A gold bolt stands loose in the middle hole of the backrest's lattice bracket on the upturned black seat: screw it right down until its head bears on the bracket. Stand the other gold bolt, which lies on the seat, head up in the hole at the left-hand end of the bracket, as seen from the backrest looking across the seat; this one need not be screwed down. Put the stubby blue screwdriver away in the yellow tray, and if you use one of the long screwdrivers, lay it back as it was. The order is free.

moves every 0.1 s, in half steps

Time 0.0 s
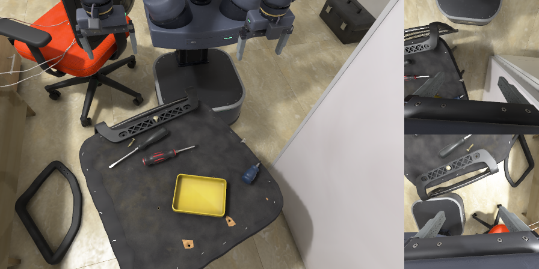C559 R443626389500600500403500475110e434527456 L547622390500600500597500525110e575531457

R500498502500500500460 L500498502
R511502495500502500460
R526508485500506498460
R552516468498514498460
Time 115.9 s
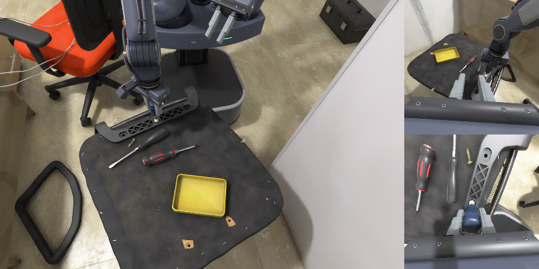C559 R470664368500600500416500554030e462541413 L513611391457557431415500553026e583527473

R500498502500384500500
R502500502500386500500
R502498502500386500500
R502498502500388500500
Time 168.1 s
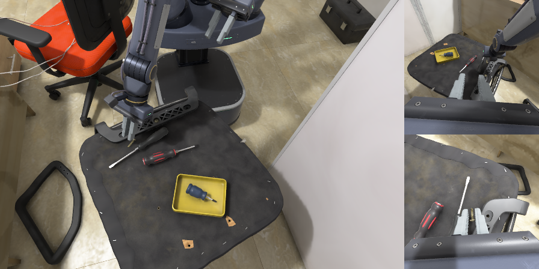C559 R451671345475588460415500553013e487552407 L513611391457557431415500553026e583527473

R488542484
R491538489
R497528496
R502522502
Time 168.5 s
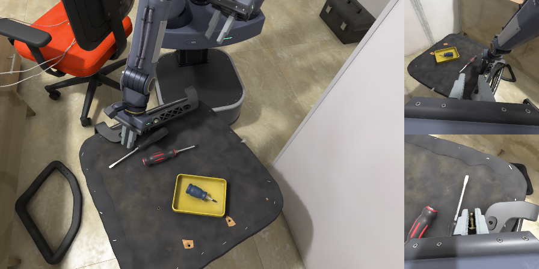C559 R449679343475588460416500554013e485559401 L513611391457557431415500553026e583527473

R502514502
R502508502
hold
R500500502
R500500500500500500496
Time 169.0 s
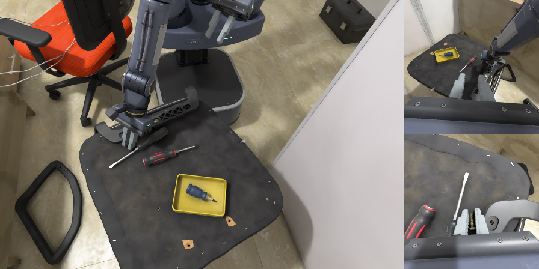C559 R449680343475588460416500554013e484560400 L513611391457557431415500553026e583527473

hold
R500498502
R500498502500500500497
R500498502500500500497
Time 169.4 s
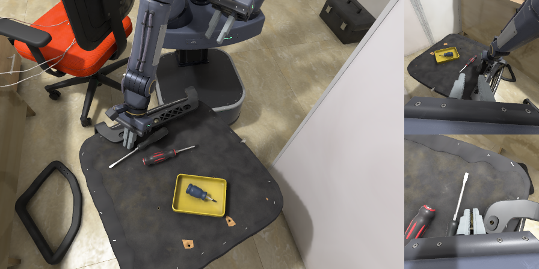C559 R449681343475588460416500554005e484560400 L513611391457557431415500553026e583527473

hold
hold
hold
R494498497
R487498492
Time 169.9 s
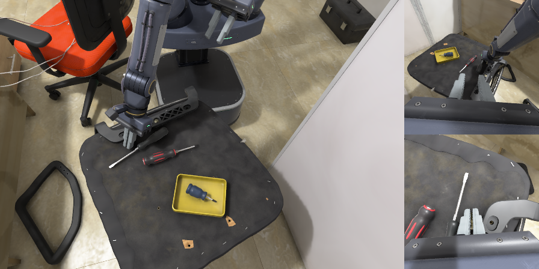C559 R449681343475588460416500554004e484561399 L513611391457557431415500553026e583527473

R475496487
R468496484
R464496482
R462498479
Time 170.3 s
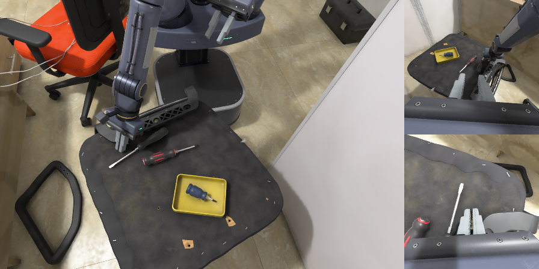C559 R443680340475588461416500554004e478561397 L513611391457557431415500553026e583527473

R466498482500498500500
R468498484
R468498482
R470500484
